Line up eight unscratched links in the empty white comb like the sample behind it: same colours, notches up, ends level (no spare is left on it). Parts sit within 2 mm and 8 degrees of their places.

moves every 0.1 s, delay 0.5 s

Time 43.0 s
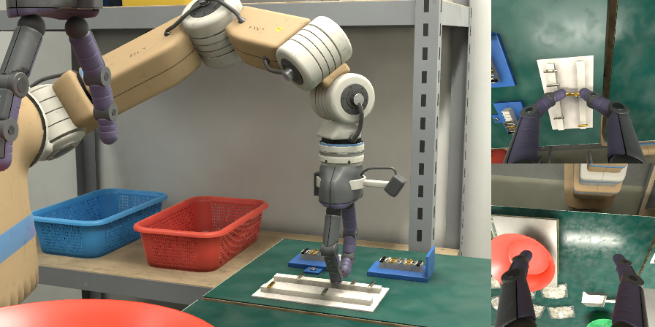C510 R466521403500600499536501593126t500426646i500574647e410466406 L535579503501600500458500409020t500518646i500481646e493497536

L499501538500499500500
L499502532501499500500
L499503522501499500500
L499503512
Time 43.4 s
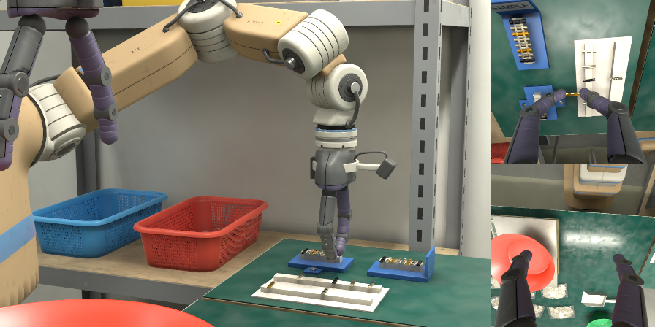C510 R466521403500600499536501593126t500426646i500574647e410466406 L535577522501600500460500408020t500518646i500481646e490496549

L499502505
hold
hold
hold
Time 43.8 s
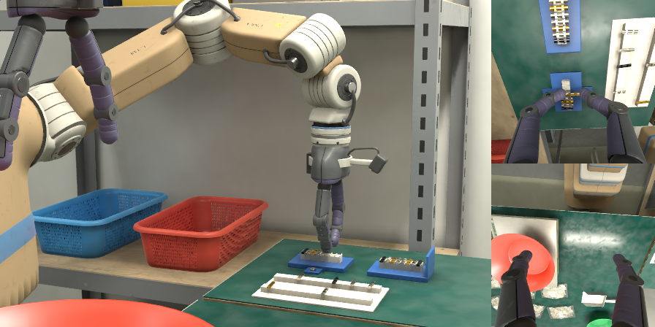C510 R466521403500600499536501593126t500426646i500574647e410466406 L535579538500600500461500408020t500518646i500481646e487497561

hold
L498502499
L498506499
L498506499
L498504499
L499502500
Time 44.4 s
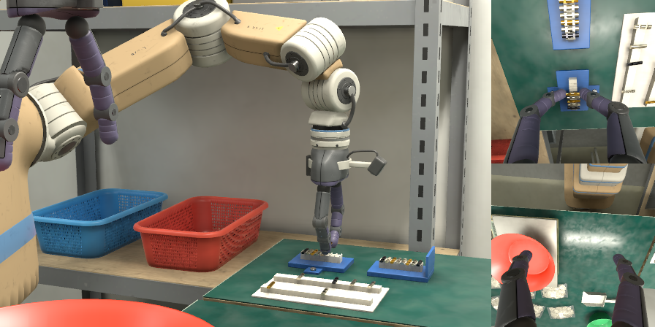C510 R466521403500600499536501593126t500426646i500574647e410466406 L535580539500600500461500408020t500518646i500481646e487498562

L499500500t500497499i500505499
Lt500499500i500502500
Lt500501500i500499500
Lt500503500i500497500
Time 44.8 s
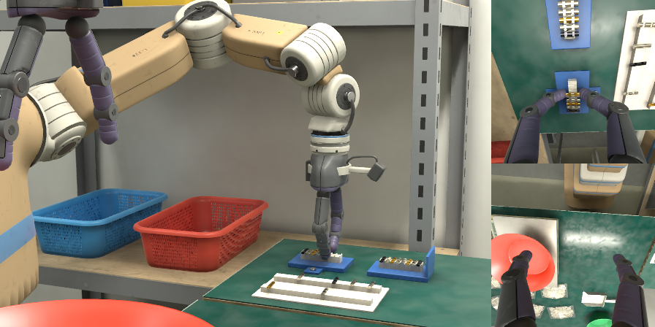C510 R466521403500600499536501593126t500426646i500574647e410466406 L535582539500600500461500408020t500518646i500481646e487499562

Lt500504500i500496500
hold
Lt500503500i500499500
hold
